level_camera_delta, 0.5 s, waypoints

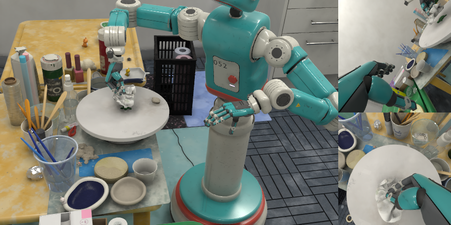R -110 658 1026, 60 60 -53, -70 71 1, 0, tips 11 27 81, 11 35 81, 4 30 42, -7 28 37, -14 27 33. L 149 622 827, -47 86 -18, 86 49 13, 63, tips 10 8 81, 14 -69 82, 2 -69 83, -8 -70 80, -18 -67 68. Camera 793, 2 58 82, 100 -4 0

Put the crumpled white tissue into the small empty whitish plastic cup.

R529498426500431500500t502518491i503484492r500500500l500500500 L500500500t500500500i500500500m500500500r500500500l500499499
